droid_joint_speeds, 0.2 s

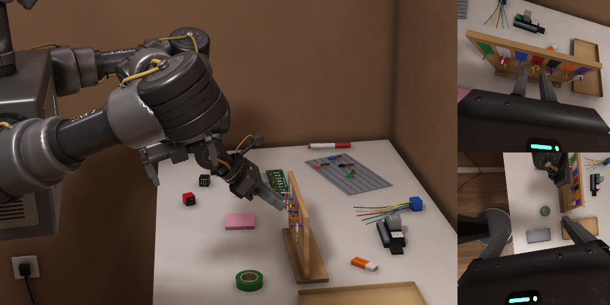R joints 118 35 -90 144 -59 3 -67, 382 -85 335, 20 47 -86, 97 1 24, 110. L joints 93 15 -113 108 -65 -51 -4, 607 101 148, 73 -5 -68, -8 -100 0, 24. Torso joints 745. Base. Camera 285 -1462 930, 12 92 -38, 99 -15 -5

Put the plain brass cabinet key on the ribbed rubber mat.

[0.00, 0.00, 0.00, 0.00, 0.00, 0.00, 0.00, 0.00, -0.04, 0.01, 0.00, -0.18, 0.21, 0.04, -0.27, 0.79, 0.000, 0.000, 0.000, 0.00]
